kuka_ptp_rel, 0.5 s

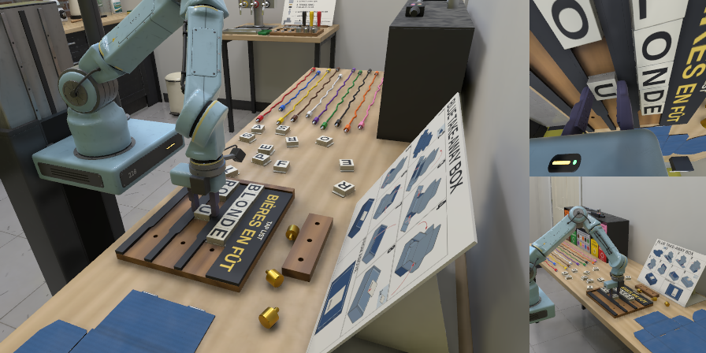R joints -11 51 -49 109 39 54 8, 513 -189 37, 0 -1 -100, 100 0 0, 35. Torso joints 511. Base. Camera 868 -736 473, -34 80 -49, 93 38 -4

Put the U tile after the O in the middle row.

PTP_REL {A1 -4.47, A2 -1.15, A3 0.02, A4 2.66, A5 1.03, A6 -1.43, A7 2.88}
GRIP(0.4)
